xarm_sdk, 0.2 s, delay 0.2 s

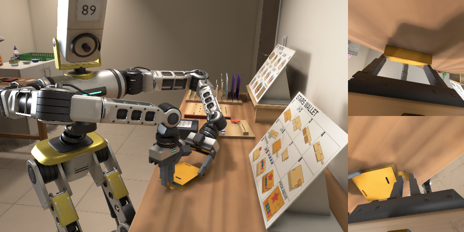R 444 46 39, 0 0 -100, 8 -100 0, 17. L 419 166 29, 7 -82 -57, 100 8 1, 99. Base. Camera 990 -481 505, -67 67 -32, 71 71 1
right.set_servo_cartesian([443.5, 45.9, 39.1, -180.0, 0.2, 4.8])
right.set_gripper_position(132)
left.set_servo_cartesian([419.1, 165.6, 29.4, 179.0, 55.4, 93.7])
left.set_gripper_position(768)
base.move(0.0, 0.0, 0.0)

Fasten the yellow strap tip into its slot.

right.set_servo_cartesian([441.0, 75.3, 51.0, -180.0, 0.3, 4.8])
right.set_gripper_position(131)
left.set_servo_cartesian([419.1, 165.5, 26.5, 179.6, 55.0, 94.2])
left.set_gripper_position(726)
